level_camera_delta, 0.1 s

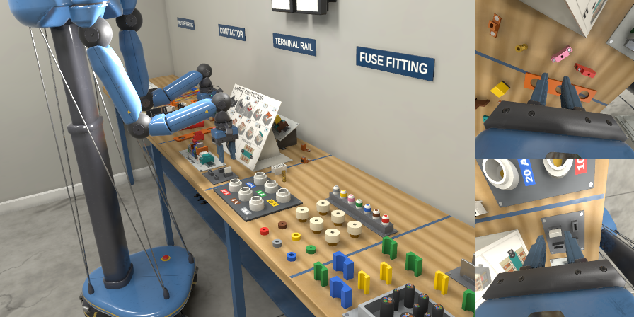R -97 676 1656, 0 100 0, -90 0 -43, 38. L -195 658 2174, 1 100 0, -76 0 -65, 28. Base. Camera 1623, -3 38 92, 100 8 0

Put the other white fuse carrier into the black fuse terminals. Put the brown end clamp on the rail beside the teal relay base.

R500500500 L509503552501499500500 B500500500
